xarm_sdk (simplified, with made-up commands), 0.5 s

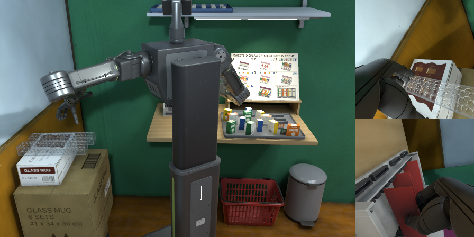R 517 -367 61, 57 -12 -82, 38 91 13, 0, tips 13 32 103, 20 43 105, 6 43 105, -9 36 47, -18 36 43. L 342 429 181, 0 0 -100, -90 -43 0, 81, tips 13 10 103, 18 -89 104, 3 -90 105, -11 -90 102, -24 -88 86. Base. Camera -1145 663 802, 80 -45 -40, -49 -87 0
right.set_servo_cartesian([516.8, -367.3, 61.4, 170.7, 34.2, 152.1])
right.set_gripper_position(0)
right.move_thumb(12.7, 32.4, 103.5)
right.move_index(19.9, 43.3, 105.3)
right.move_middle(5.6, 43.5, 105.1)
right.move_ring(-8.9, 36.3, 46.7)
right.move_little(-18.5, 35.5, 42.9)
left.set_servo_cartesian([342.2, 429.2, 181.3, 179.9, -0.1, -64.7])
left.set_gripper_position(850)
left.move_thumb(12.6, 10.3, 103.3)
left.move_index(17.7, -89.0, 104.3)
left.move_middle(3.3, -89.5, 105.2)
left.move_ring(-10.5, -90.1, 102.1)
left.move_little(-23.6, -87.9, 85.7)
base.move(0.0, 0.0, 0.0)

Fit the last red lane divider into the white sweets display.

right.set_servo_cartesian([516.5, -367.4, 56.5, 172.6, 35.4, 153.7])
right.move_thumb(16.4, 43.4, 99.2)
right.move_index(18.0, 36.1, 102.2)
right.move_middle(4.6, 37.5, 102.6)
right.move_ring(-9.1, 36.4, 46.4)
right.move_little(-18.1, 35.6, 43.0)
left.set_servo_cartesian([342.2, 429.1, 181.3, 180.0, 0.0, -64.7])
